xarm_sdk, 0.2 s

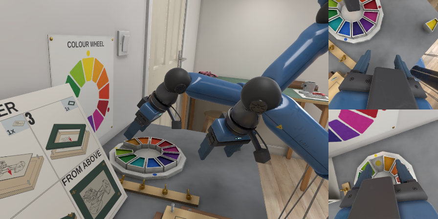R 700 39 880, 56 -15 -82, -26 -96 0, 70. L 449 142 894, 25 -48 -84, -89 -47 0, 70. Base. Camera 517 726 1182, 13 -94 -30, -98 -16 7
right.set_servo_cartesian([699.7, 39.2, 879.8, 179.8, -35.2, -15.2])
right.set_gripper_position(634)
left.set_servo_cartesian([448.6, 142.2, 894.3, -179.9, -32.6, -62.3])
left.set_gripper_position(634)
base.move(0.0, 0.0, 0.0)

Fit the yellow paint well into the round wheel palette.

right.set_servo_cartesian([699.4, 39.7, 879.9, 179.9, -35.2, -15.2])
left.set_servo_cartesian([448.3, 142.3, 894.4, -179.8, -32.5, -62.3])
base.move(-5.0, -12.4, -4.7)
